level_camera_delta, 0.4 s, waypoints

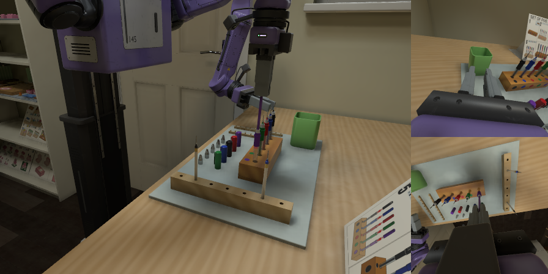R 124 111 553, 0 100 0, -43 0 -90, 5. L 218 224 850, 74 21 -64, -65 0 -76, 23. Base. Camera 333, 1 37 93, 100 -2 0

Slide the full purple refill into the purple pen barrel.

R500563500501500499495 L500500500 B500500500
